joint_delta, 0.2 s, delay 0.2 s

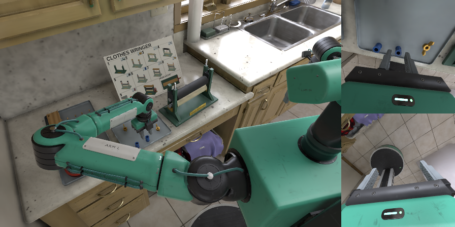R joints 105 63 -78 137 -67 102 -103, 364 -251 279, 0 0 -100, 0 -100 0, 110. L joints 107 69 -124 117 87 -71 76, 481 372 54, 0 0 -100, 47 -88 0, 34. Torso joints 589. Base. Camera -145 378 856, 67 -13 -73, -20 -98 0

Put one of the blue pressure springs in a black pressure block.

R500500500501499500500500 L447498522490472518505500
